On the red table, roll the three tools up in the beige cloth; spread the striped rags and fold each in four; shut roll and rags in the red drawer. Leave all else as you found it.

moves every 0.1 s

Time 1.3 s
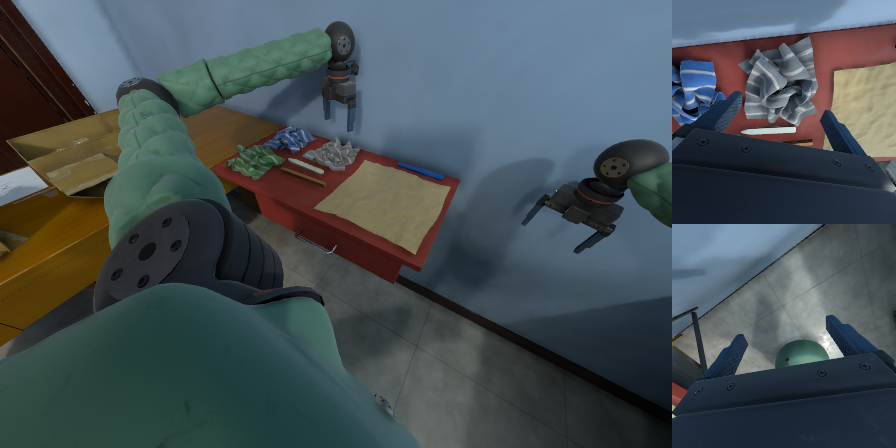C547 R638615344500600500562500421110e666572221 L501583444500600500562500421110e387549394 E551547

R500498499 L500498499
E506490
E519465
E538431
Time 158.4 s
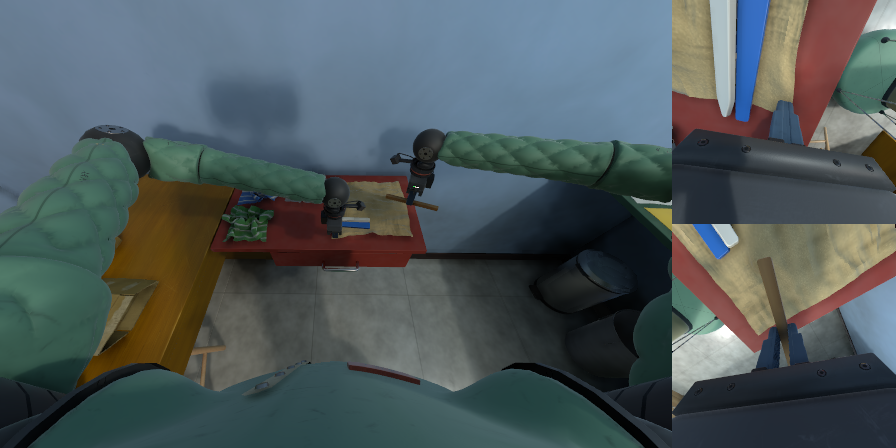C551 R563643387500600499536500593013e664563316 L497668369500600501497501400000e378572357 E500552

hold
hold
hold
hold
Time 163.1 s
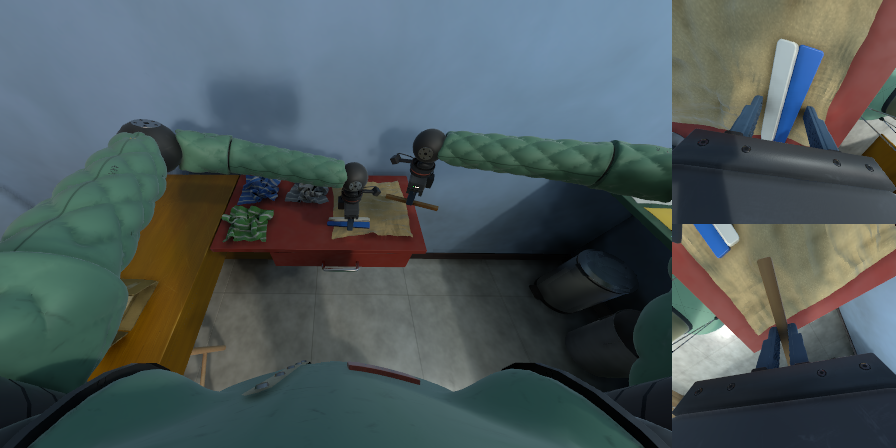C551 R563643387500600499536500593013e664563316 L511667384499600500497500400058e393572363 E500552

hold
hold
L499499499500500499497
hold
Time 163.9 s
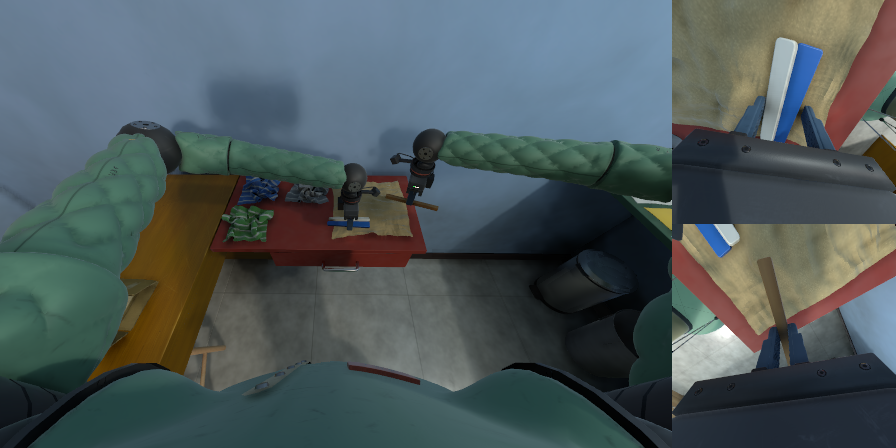C551 R563643387500600499536500593013e664563316 L511667384500600500497500400049e393573363 E500552

hold
L499499499500500500497
hold
L499499499500500500497
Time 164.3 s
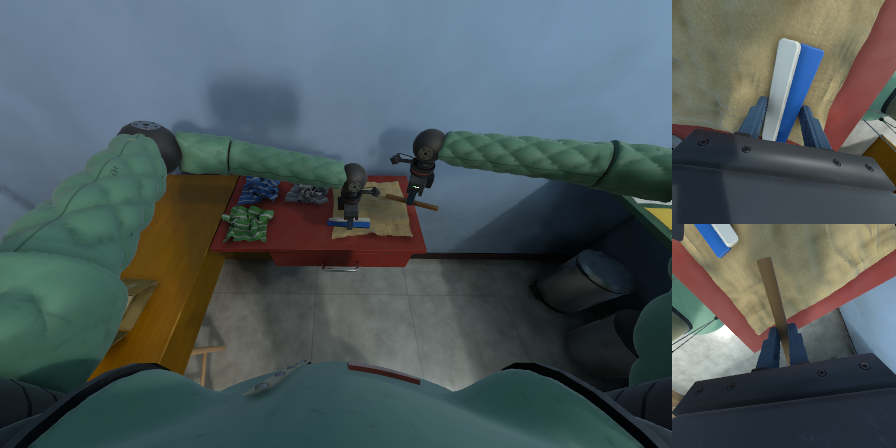C551 R563643387500600499536500593013e664563316 L511667384500600499497499400043e393573363 E500552

hold
L499498499501500500497
hold
L499499499500500500497
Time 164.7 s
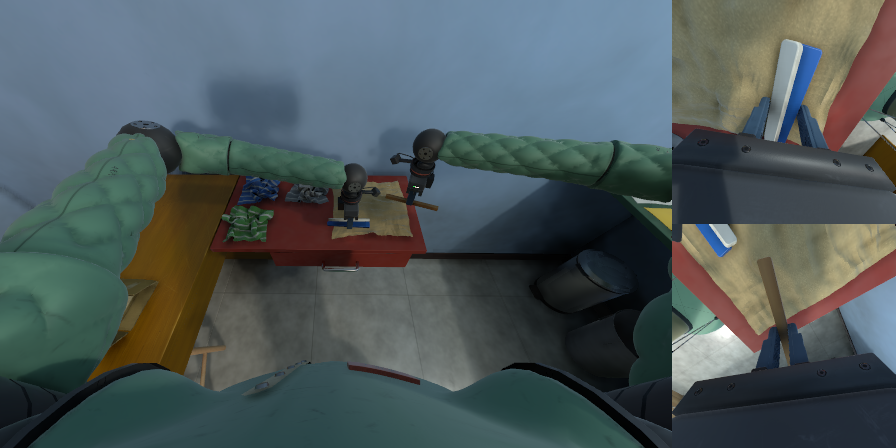C551 R563643387500600499536500593013e664563316 L511667384500600500497500400037e393573363 E500552

hold
L500499499500500500497
hold
L499498499500500500497
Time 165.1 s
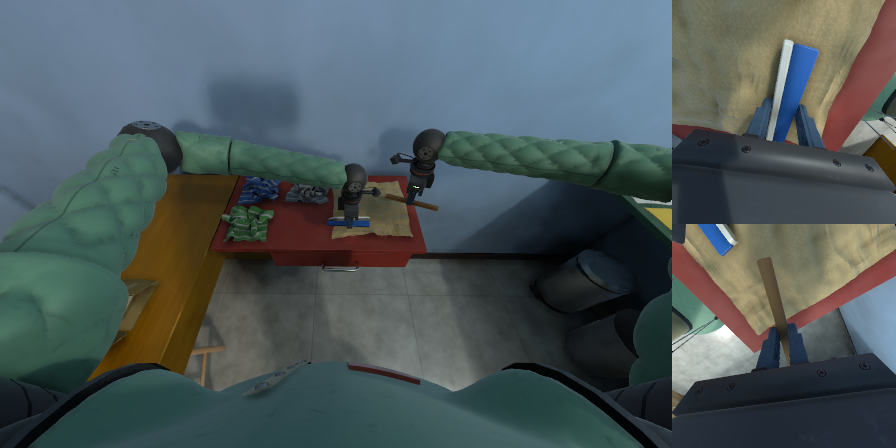C551 R563643387500600499536500593013e664563316 L511667384500600500497500400032e393573363 E500552

hold
hold
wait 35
L499498500500500500496
hold
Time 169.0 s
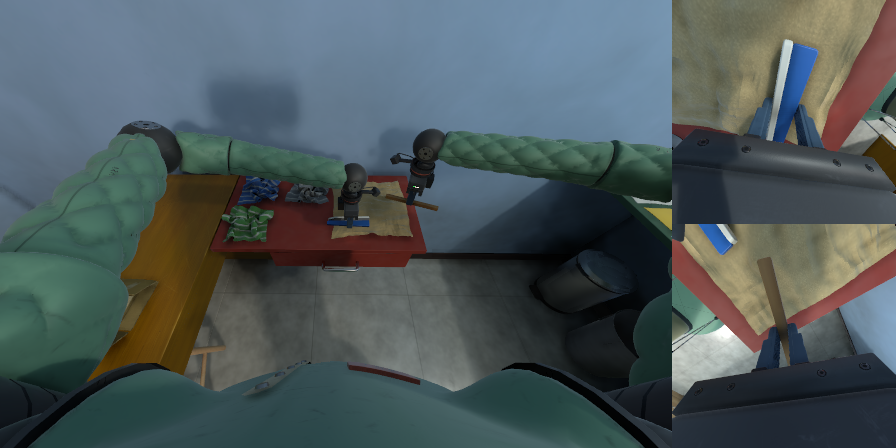C551 R563643387500600499536500593013e664563316 L511667384500600500497500400032e393573363 E500552

hold
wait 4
L500495499
L500491500
L503488502
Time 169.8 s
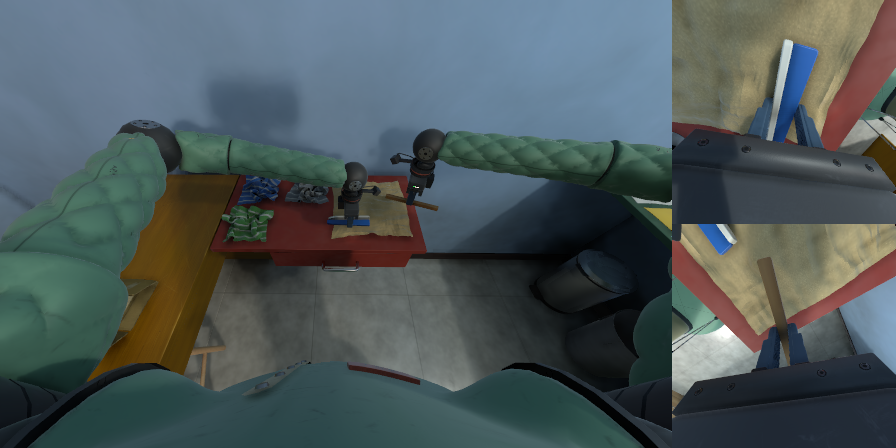C551 R563643387500600499536500593013e664563316 L511666384499600500497500400032e393572363 E500552

L507489504500499500500
L512492507
L514496508
L516498508
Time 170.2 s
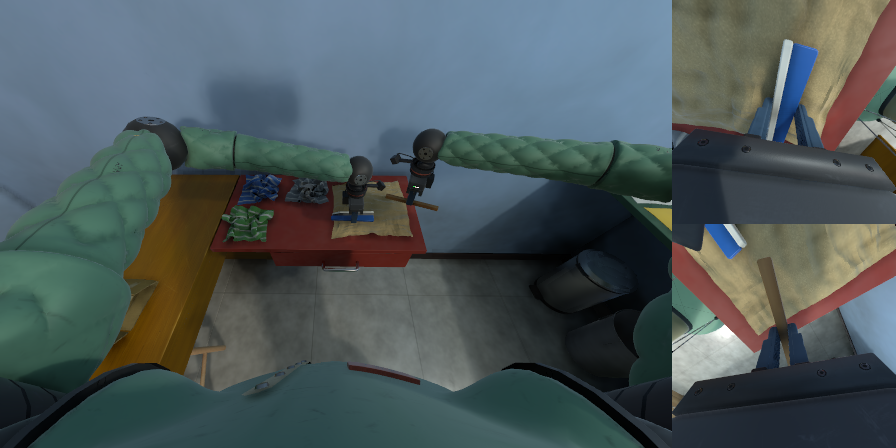C551 R563643387500600499536500593013e664563316 L516663387499600499498499400032e397571364 E500552

L516498508501499500500
L516498507
L516498507e521503505
L516498507e522503505
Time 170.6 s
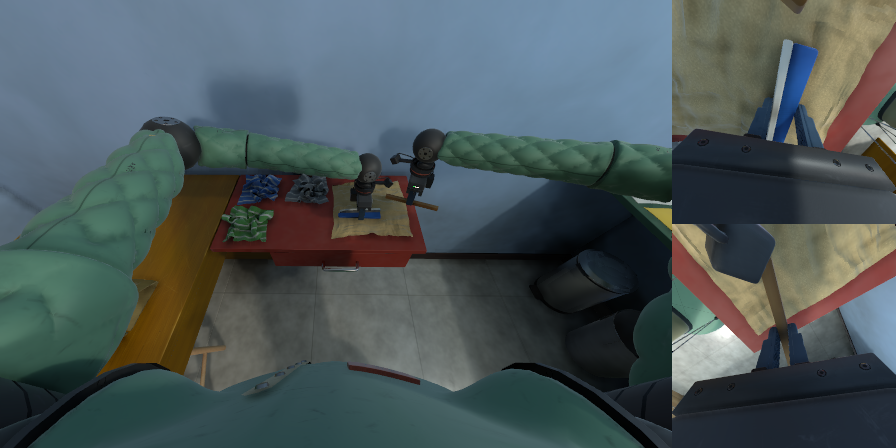C551 R562643387500600499536500593013e663563316 L523663390499600500499500400032e404572366 E500552

L516498508500499499500e521505504
L515498508e519506503
L515499508e520506503
L512503507
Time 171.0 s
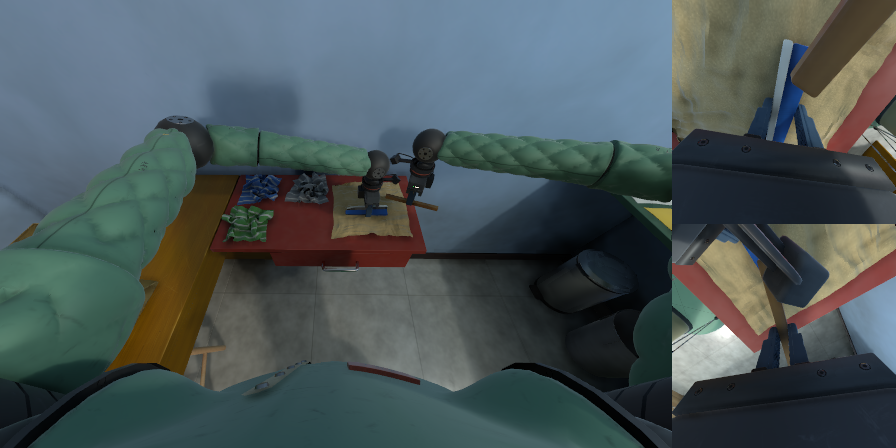C551 R562643387500600499536500593013e663563316 L529663394500600500500500400032e411572367 E500552

L508507505
L504509503
L501508501
L500505500
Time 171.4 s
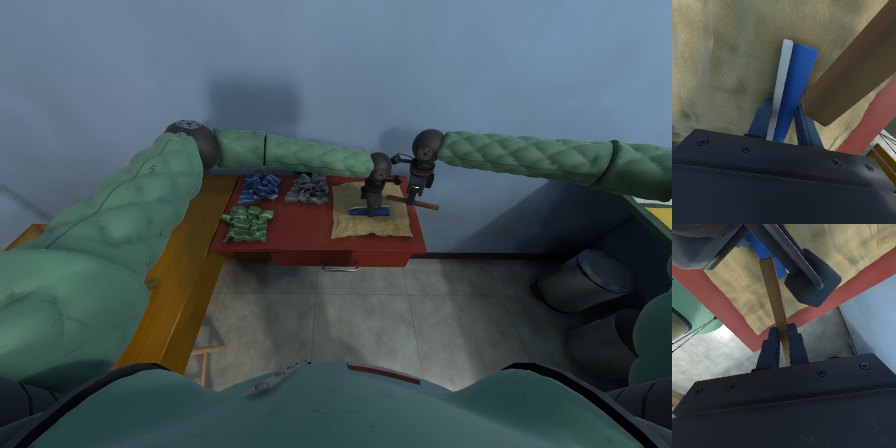C552 R563643387501600499537500593013e663563316 L532667396501600500500500400032e413575367 E500552

hold
L500499499
hold
hold
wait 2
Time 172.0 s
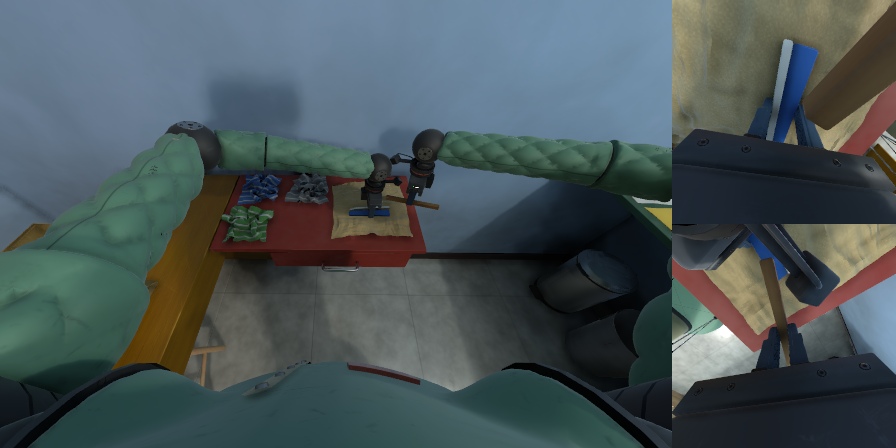C551 R563643387501600499537500593013e663563316 L532667396501600500500500400032e413575367 E500552

L499498499500500500500
hold
hold
hold
L499499499500500501510
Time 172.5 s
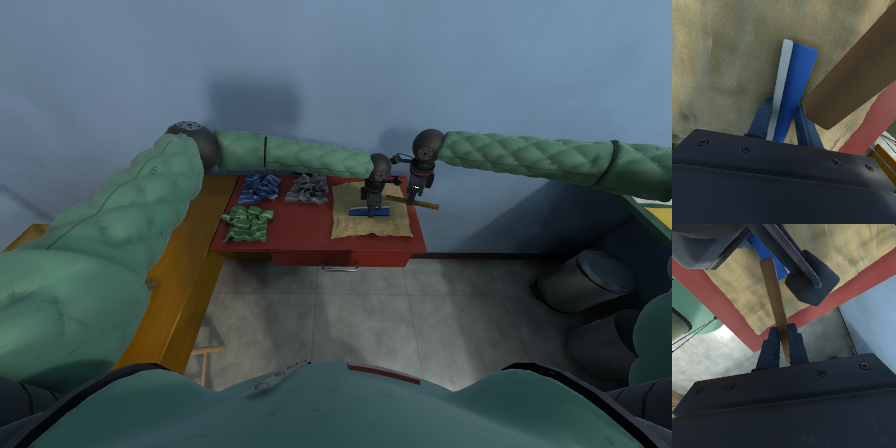C551 R563643387501600499537500593013e663563316 L532667396501600500500500400032e413575367 E500552

L500499499
L500498499500499502500
hold
hold
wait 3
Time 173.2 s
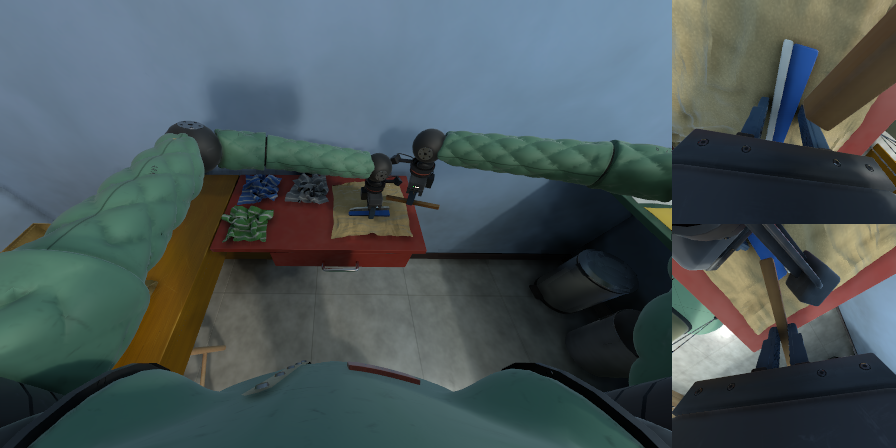C551 R563643387501600499537500593013e663563316 L532667396501600500500500400042e414575367 E500552

R496499499500497501500 L500492499
R493499500500495501500 L499485499
R489501500500491501500 L499475499
R485503501500488500500 L499470498
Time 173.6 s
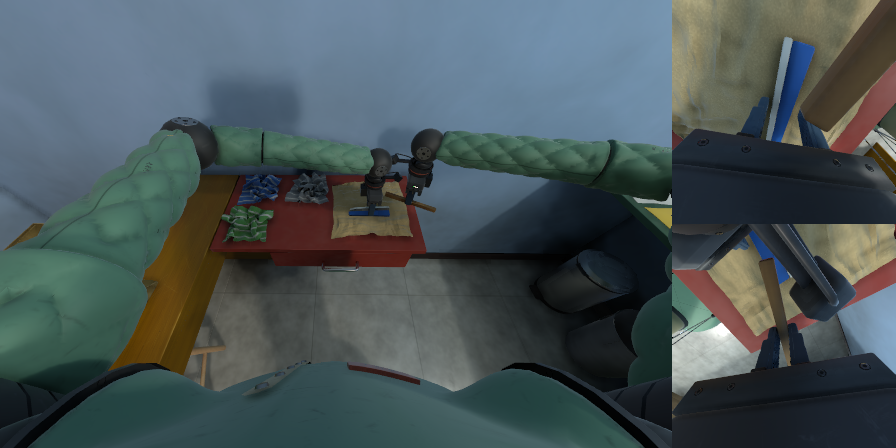C551 R561644388501600500530500595015e662563317 L531661396501600500500500400042e412573367 E500552

R477506501500487500500 L494473495
R471508501500488501500 L488481491e493490500
R468510500500489501500 L480489487499500502500e487493498
R471509499500491500500 L476493484e485496497
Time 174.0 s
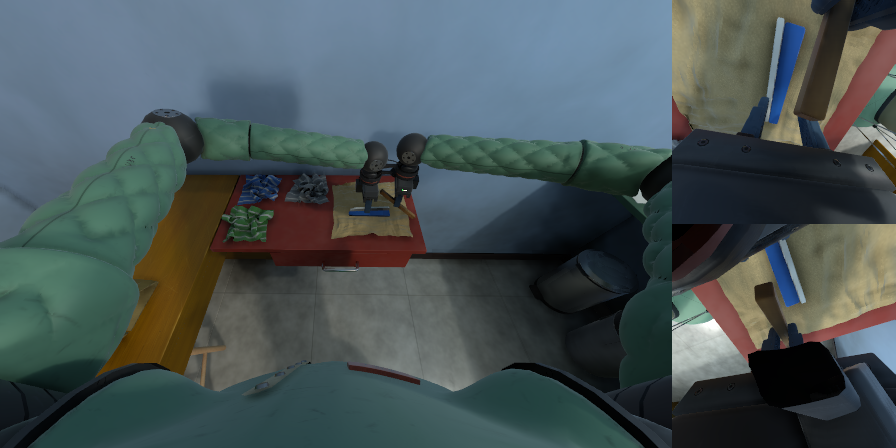C552 R551648389500600499516501599013e657566323 L526655392501600500499500400042e406568367 E500552

R476509500500494500500 L474495481e482497496
R479508500501495500500 L473496480500500501500
R482507500501496500500 L473496480500501501500
R482507500500497500500 L473497481
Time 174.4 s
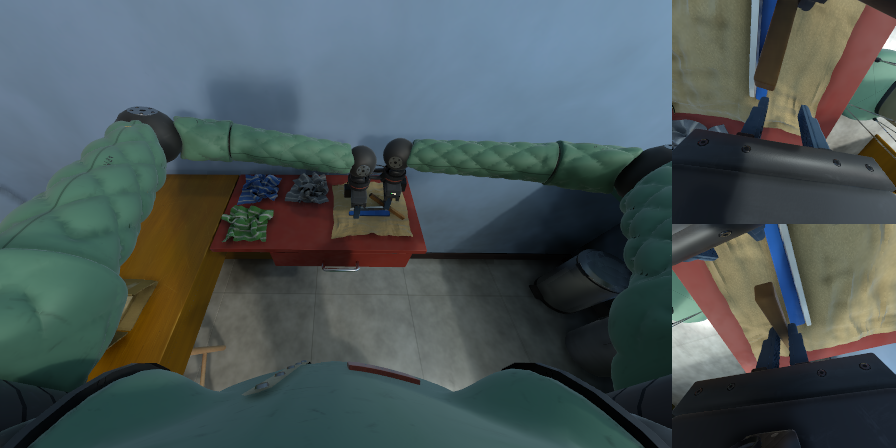C552 R543651389500600500509500600013e651568329 L515653385500600500499500400042e396566364 E500552

R483507500500497500500e483507514 L472497481
R482507499500497500500e483505514 L472498480
R482508499500497501500 L473498481
R483508499500497501500 L474498481
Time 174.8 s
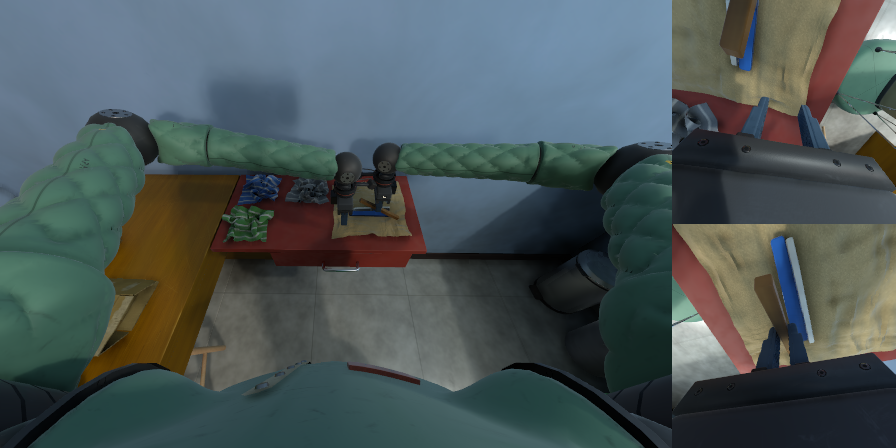C551 R536655390501600499505501600013e646570334 L504654377500600500498500400042e385566361 E500552

R487506499500497501500 L479499484500501500500
R490504499 L485499488
L491499493
hold
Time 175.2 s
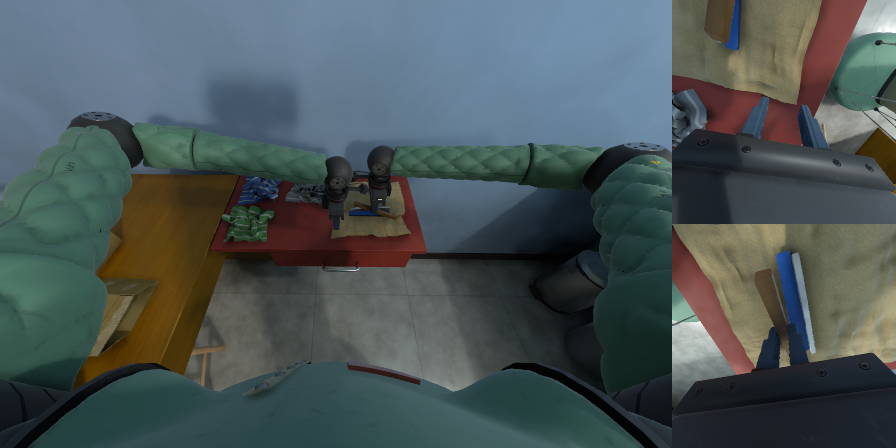C551 R533657390501600499503501600013e643572336 L499654373500600500498500400042e378565358 E500552

hold
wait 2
R498501499
R498503499
R497505499
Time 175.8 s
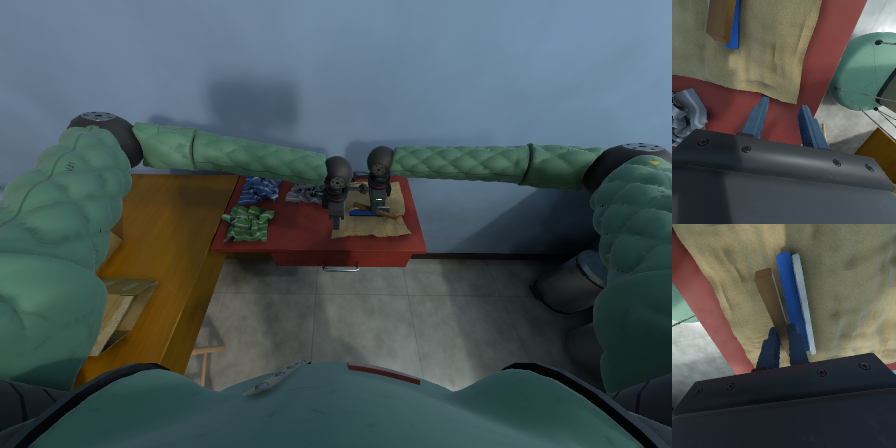C551 R533658390501600499503501600013e643572337 L499654373500600500498500400042e378565358 E500552

R497506499
R497507499
R498507498
R498508498
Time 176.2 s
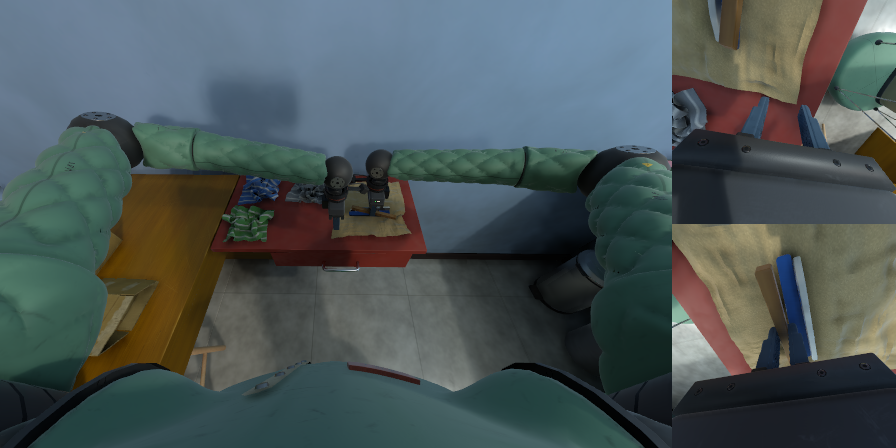C551 R532661390501600499503501600013e642574337 L499654373500600500498500400042e378565358 E500552

R498508499
R498508499
R498507499
R498506499
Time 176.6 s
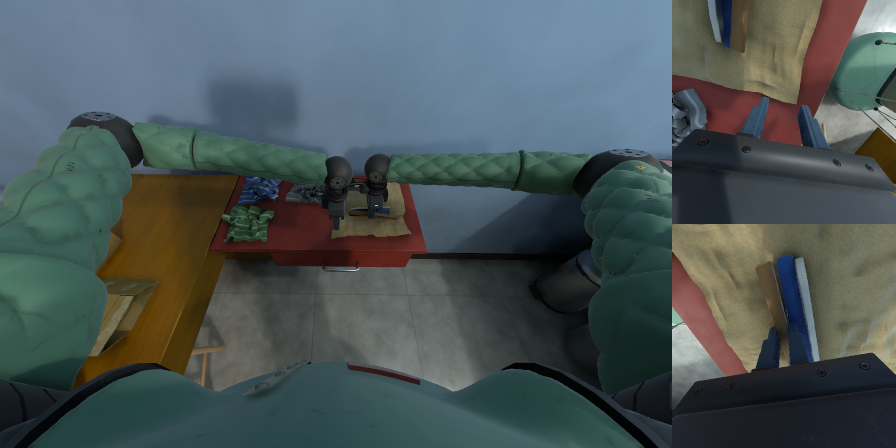C551 R532664390501600499502501600013e641576337 L499654373500600500498500400042e378565358 E500552

R498504499
hold
hold
hold
R499498499500500501510
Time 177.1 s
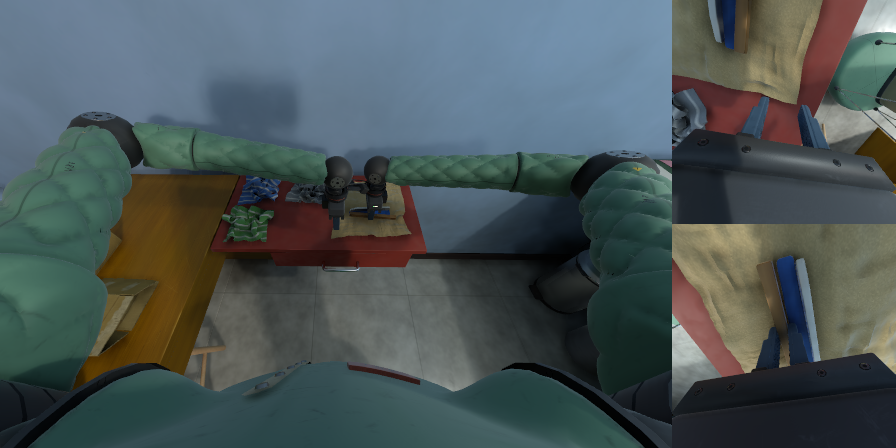C551 R531666390501600499502501600013e641577337 L499654373500600500498500400042e378565358 E500552

R499498499500500500509
hold
hold
hold
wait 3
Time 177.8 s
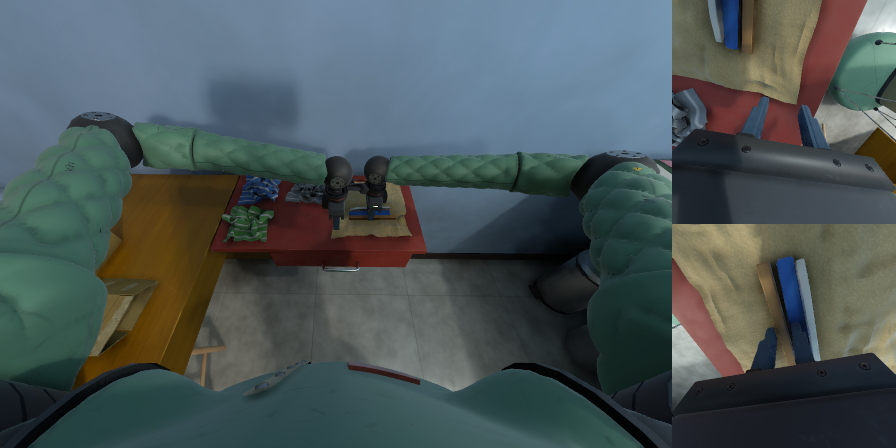C551 R531666390501600499502501600022e641577337 L499654373500600500498500400042e378565358 E500552

R500492499
R500485499501500500504
R502477498e502489501
R506475495500500500509
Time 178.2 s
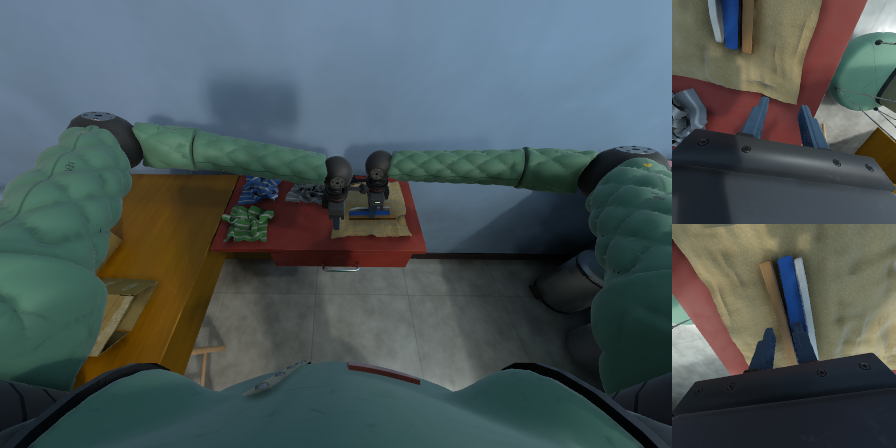C552 R532659389500600500502500600031e642574337 L499654373500600500498500400042e378565357 E500552

R514479491
R521487487500500500503
R525493484
R526496484
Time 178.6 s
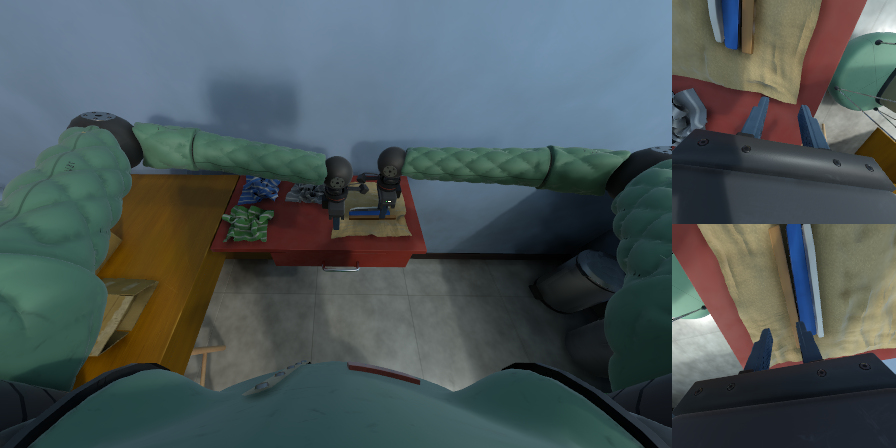C551 R541655384500600500502500600034e650570331 L499654373500600500498500400042e378565358 E500552

R527497483
R526497483500500500504
R526497484e517495482
R526498484
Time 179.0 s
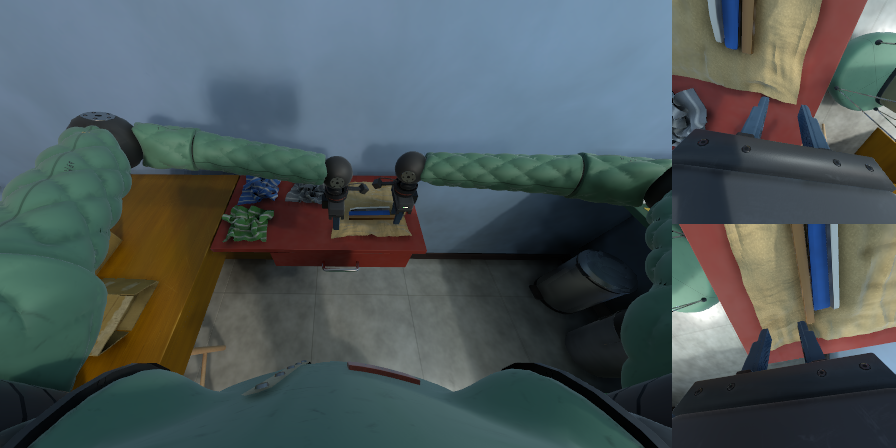C551 R552654378500600500503500600038e659568321 L498653373500600500498500400042e378565358 E500552

R525498484
R526498483499500500503
R521498486
R515498490
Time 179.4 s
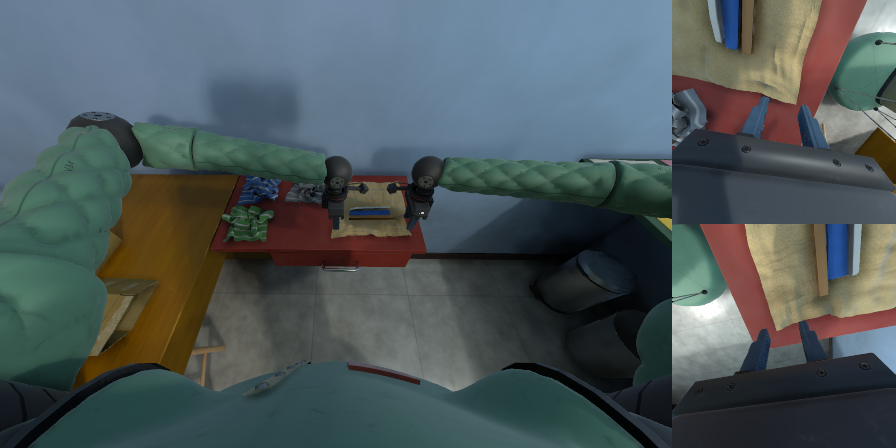C551 R562654372500600500503500600041e667567311 L498653374500600500498500400042e378565358 E500552

R507499495
hold
hold
R499498499
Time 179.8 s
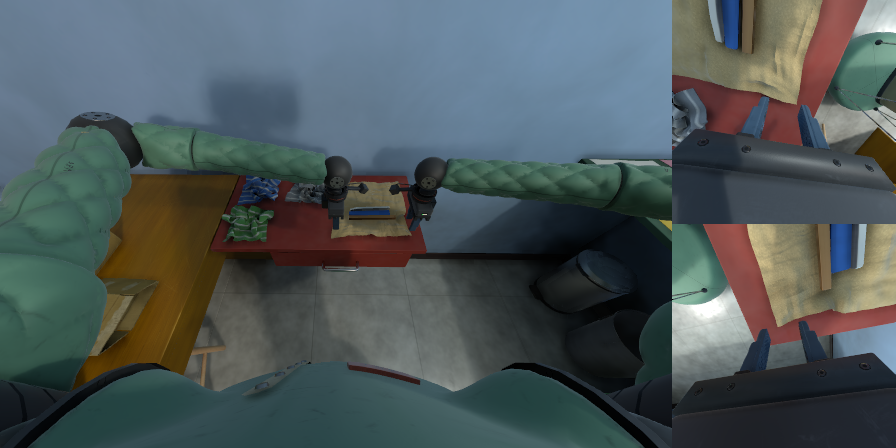C551 R563654371500600499502501600041e668567309 L498653374500600500498500400042e378565358 E500552

hold
hold
R498502499 L500502498
R498505500501500500500 L500506496
R497510500 L499511495
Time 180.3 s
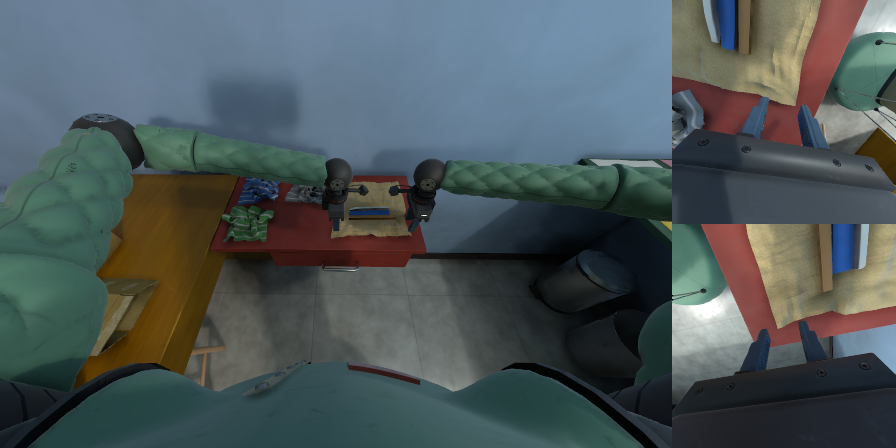C551 R563655371500600500503500600041e668567310 L499655373500600500498500400042e378566358 E500552

R497513500501500500500 L499513495501500500500e504508501
R497515499 L500516495e504509501
R497515499502500500500 L500516496501500499500e506509501
R498515499 L500516497e504512500
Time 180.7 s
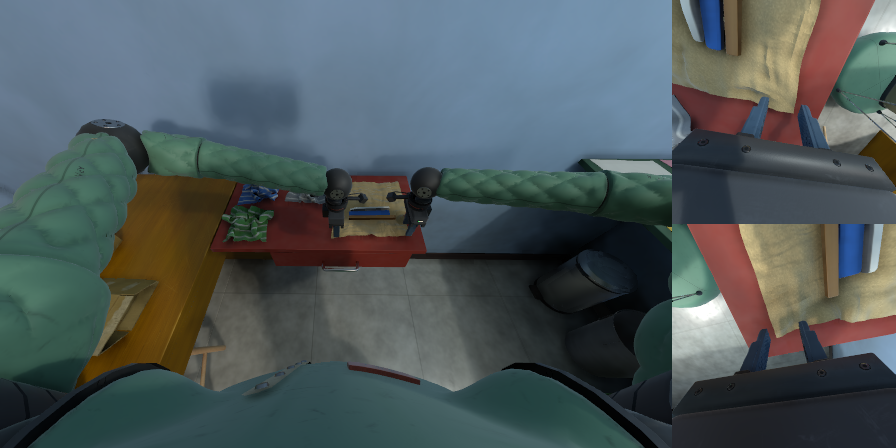C551 R562662371500600502503498600041e667570310 L498662371500600501498501400042e379569358 E500552

R499515499 L499515498
R499513499 L500513499501500500500
R499509499e493504507 L499509499
R499504499 L499504499
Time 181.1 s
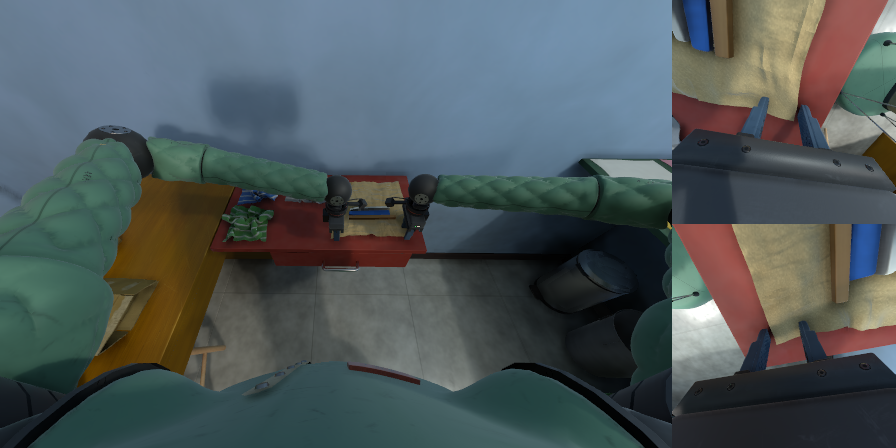C551 R562668371500600502502498600041e666572311 L499667371500600502498502400042e379573358 E500552

L499500499
hold
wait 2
R499500500 L499500499
R499502499 L499502499
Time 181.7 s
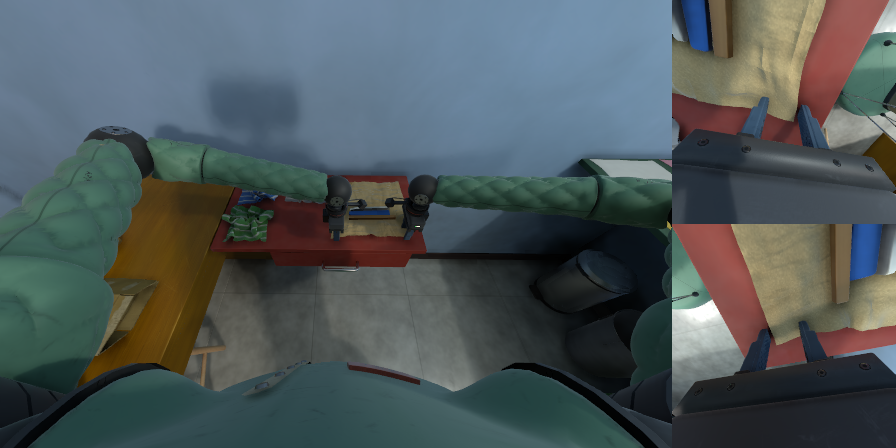C551 R562668371500600502503498600041e666572311 L499668371500600502498502400042e379573358 E500552

R499502499 L499503499
R500502499500500499493 L499503500500500500492
R500502501 L499502501
R500502502499500500487 L499502503499500500486
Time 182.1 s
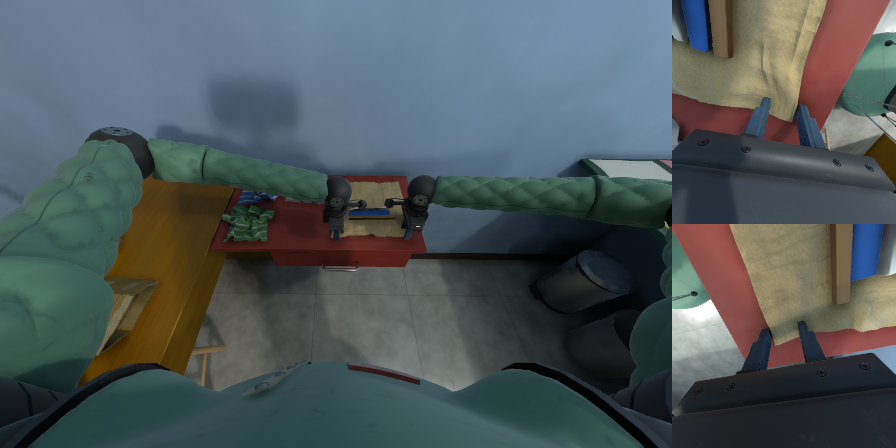C551 R562668372501600502503498600034e665573313 L499668372500600502498502400034e380573358 E500552

R499502503 L499502503
R499501503498500500494 L499502503498500500494
R500501503496500500500 L499501503496500500500
R500501502494500500493 L499501503494500500493
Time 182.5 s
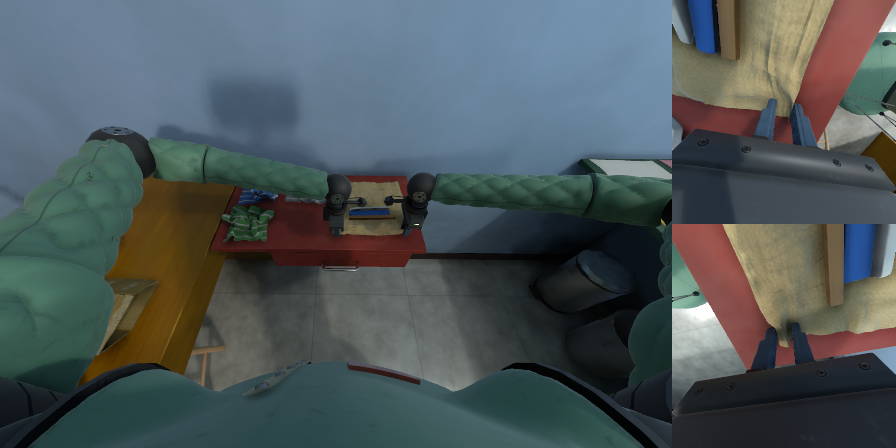C551 R562668374500600499503501600022e665572314 L499668374500600499497499400021e380573358 E500552

R500500503493500500500 L499501504492500500500
R499500503491500500500 L499501503491500500500
R499501502490500500500 L499501501490500500500
R499501500490500500500 L499501501491500500500
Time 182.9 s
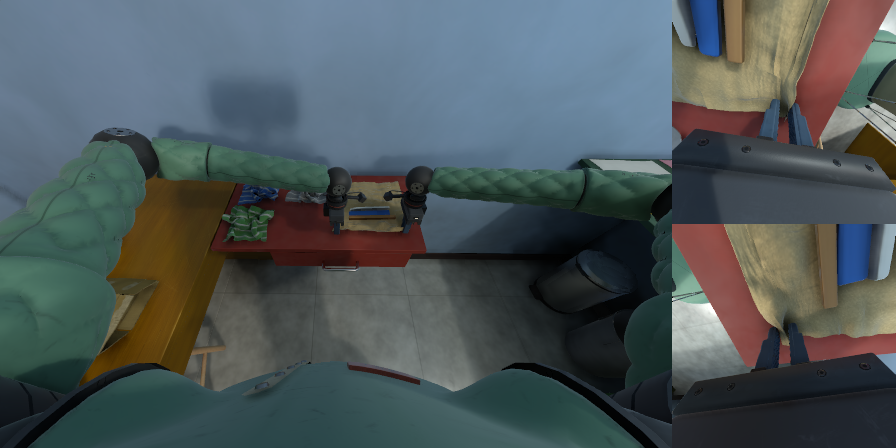C551 R562667375500599488503512599014e662573317 L499667375500599488497488401014e381574359 E500552

R499502501 L499502502494500500500
R500502503497499500493 L499503503497499500493
R500502502499499500493 L499503502499499500493
R499502501500500500493 L498502501500500500493
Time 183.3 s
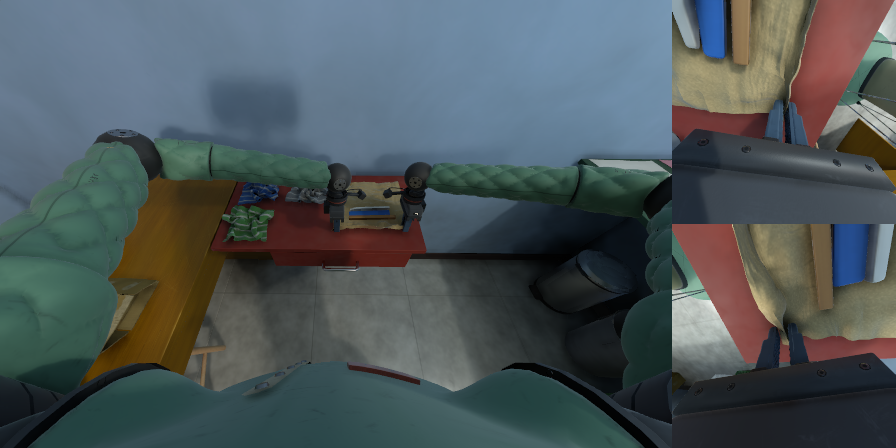C551 R562667376500598483502517598006e661573318 L499667376499598483498483402004e382575359 E500552

R499501499500500500495 L498501499500500500495
hold
hold
R499500499
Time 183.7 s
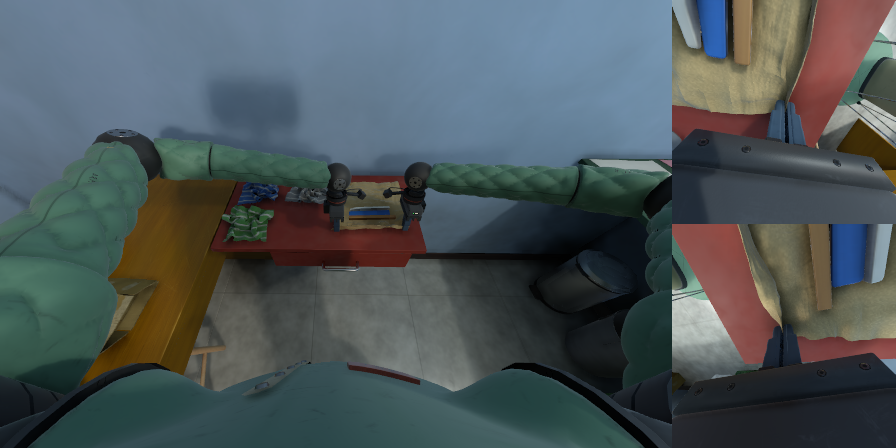C551 R562667376500598483502517598002e661573318 L499667376499598483498483402002e382575358 E500552

hold
L499502499
R499501498
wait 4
R499498499499500500500 L499498499499500500500
R499494499498500500500 L499494499
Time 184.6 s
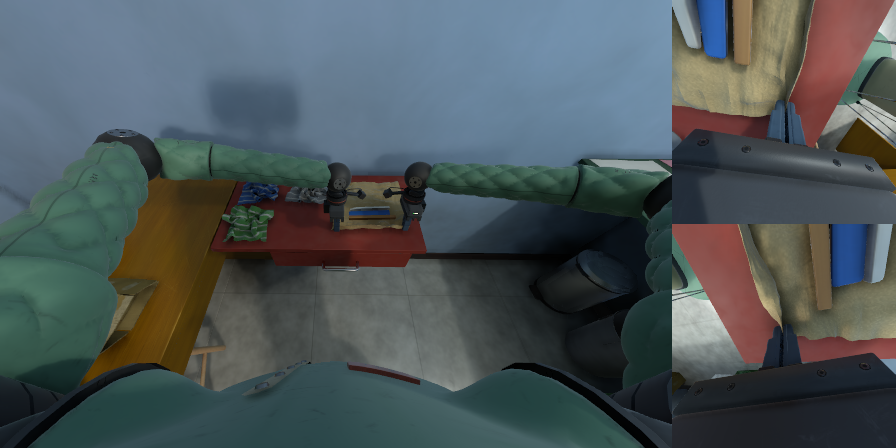C551 R562667376500598482502518598002e661573318 L499667376499598482498482402002e382575358 E500552

R499489500497500500500 L499489501498500499500
R499484501497500500500 L499485502497500499500
R499483503497500499500 L498483503496500500500
R499483504496500500500 L499484505496500500500
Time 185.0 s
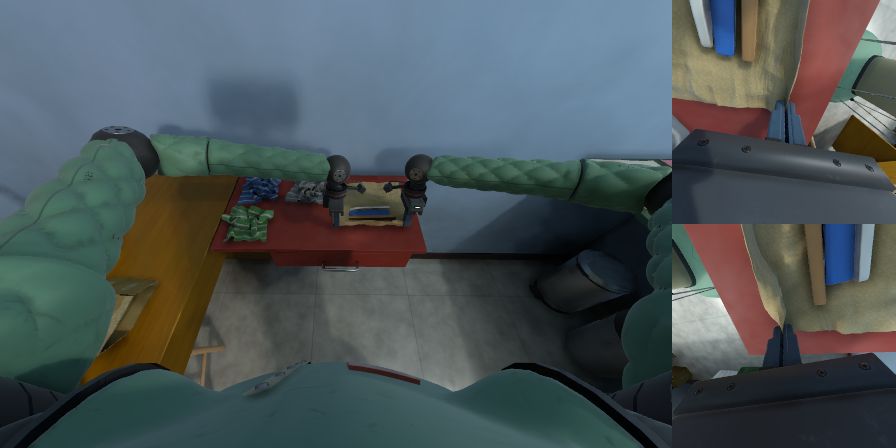C551 R562662377500597478502522597002e661571319 L499661377500597477498477403002e381573358 E500552

R499486505495500500500 L500485506495500500500
R500487506494501500500 L499486507495501500500
R500489507494500499500 L499488509495500500500
R499490509494500500500 L499489511494500500500
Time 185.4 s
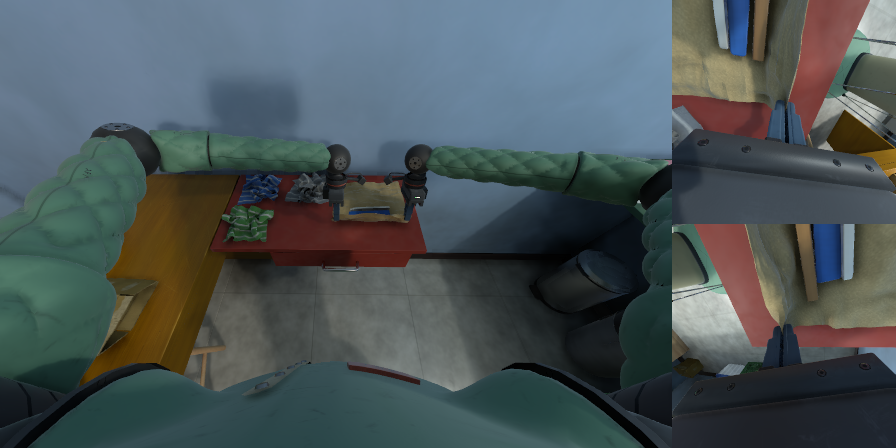C551 R562657380500595470502530595002e659570321 L499656381500595470498470405002e382572359 E500552

R499491510494500500500 L500490511494500500500e512500505
R499491511495500500500 L500491512494500500500e512500505
R499492511495500500500 L500493512494500500500e513502505
R499495511494500500500 L499495512494500500500
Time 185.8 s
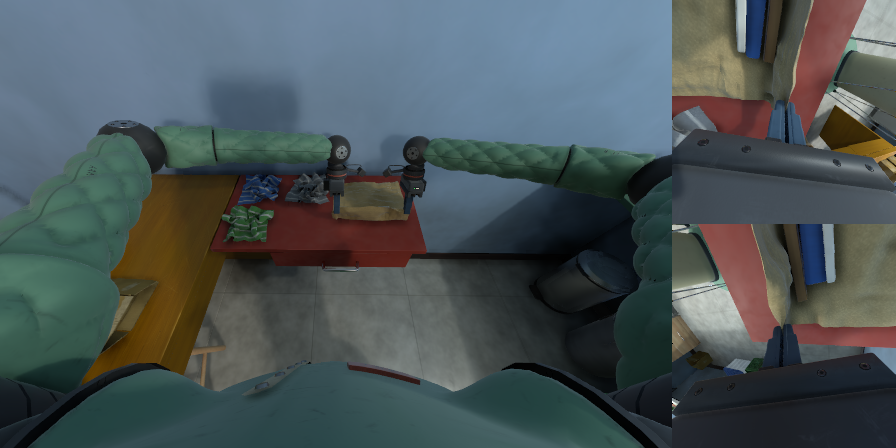C551 R562654385499593462502538592002e655569325 L499654386499592462497462408002e385571360 E500552

R499497512494500500500 L499496513494500500500
R499499512494500500500 L499499513494500500500
R499500512494500500500e482503517 L500501513494500500500
R500502511494500499500 L500502513495500500500
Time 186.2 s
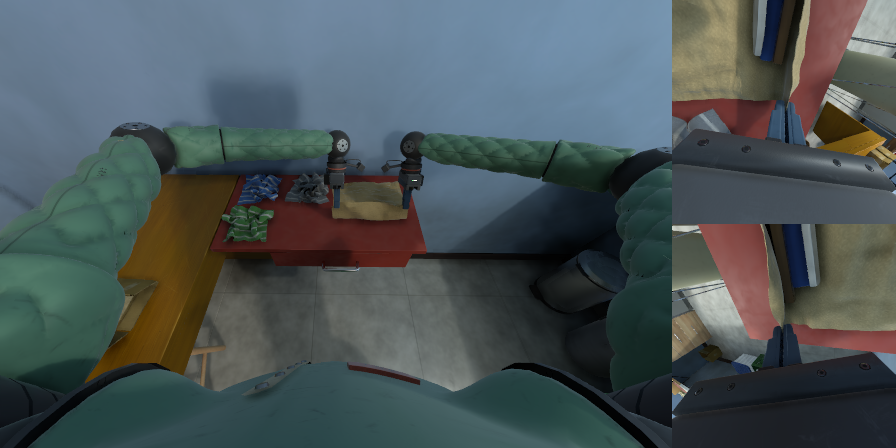C552 R562655390499589454502546589002e650570329 L499654392499589454498454411002e390573361 E500552

R500502511495500499500 L499503512495500500500
R499504511495500500500 L499504512495500500500
R499505511494500500500 L499506511494500500500
R499506510494500500500 L499507511494500500500
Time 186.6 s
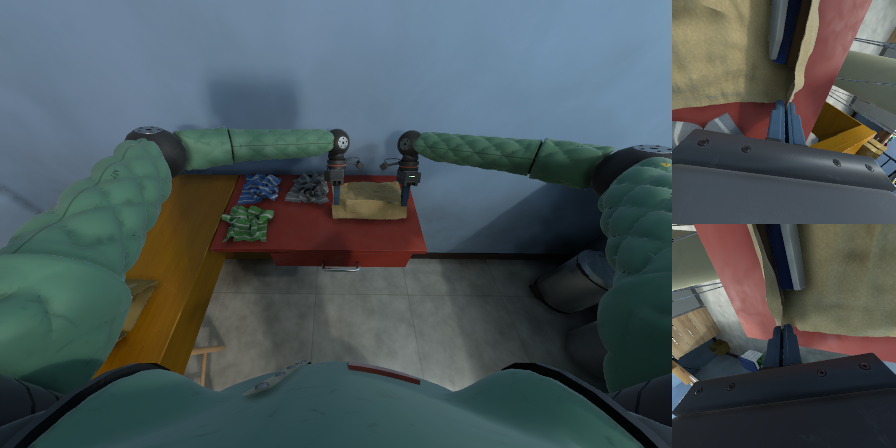C552 R562657395499584446502554584002e645572334 L499656397499584446498446416002e394576362 E500552

R499507509495500500500 L499509509495500500500
R500508507495500500500 L500509508496500500500e522510505
R499509506495500500500 L500511507496500500500
R499509505496500500500 L499511506496500500500
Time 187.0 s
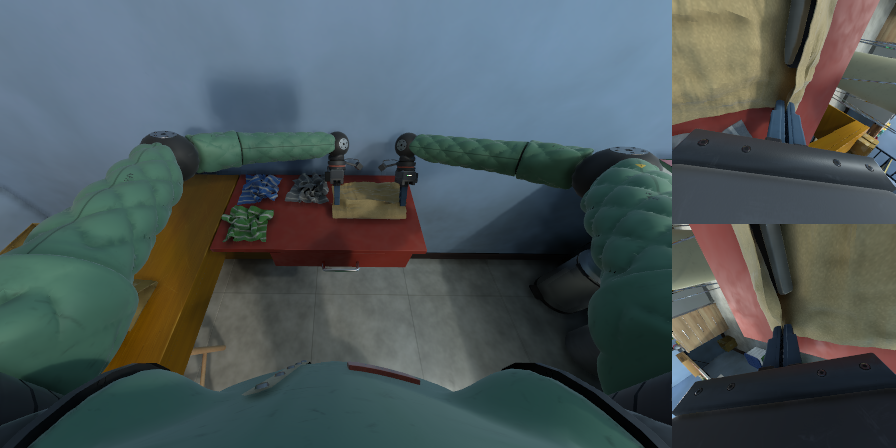C552 R562661398498580440502560580002e640575337 L500661401499581441498441419002e400579363 E500552

R499508503497500499500 L499510503497500500500
R500506502 L499507501497500500500
R500502500499500500500
hold
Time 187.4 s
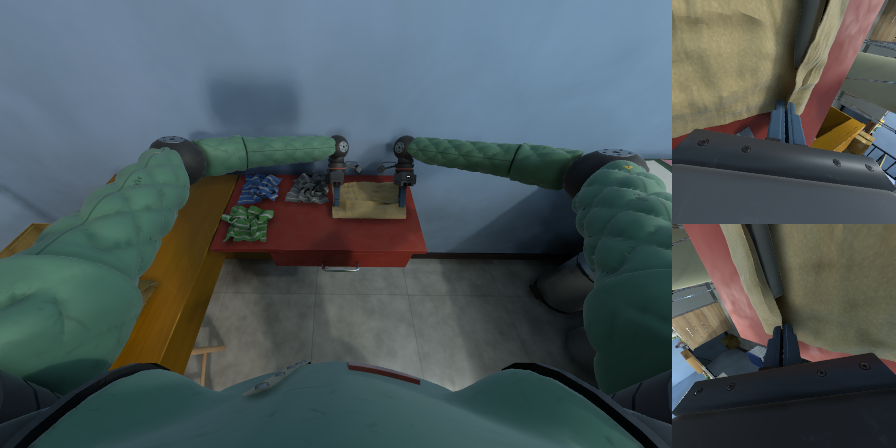C552 R563664399499579438502562579002e638577339 L500664402499579438498438421002e402582363 E500552

R499498499
L499499500
L499499500
hold
R499499499500500500514 L499499499500500500514
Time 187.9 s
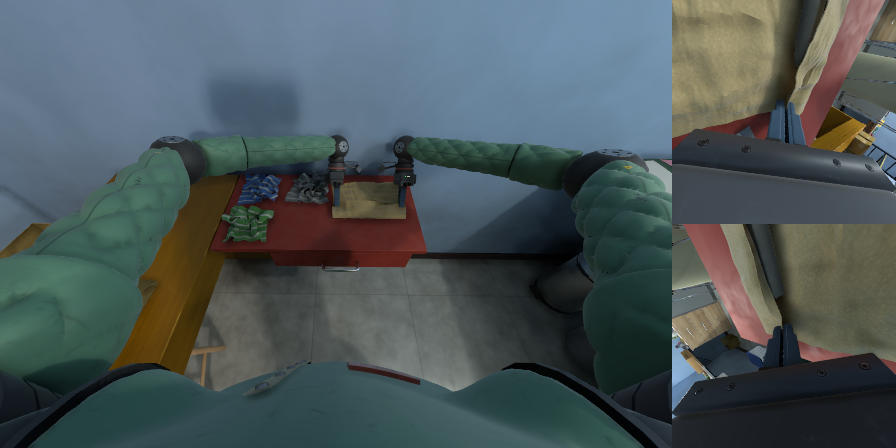C552 R562664399499579438502562579002e638577339 L500664402499579438498438421002e403582363 E500552

hold
hold
hold
hold
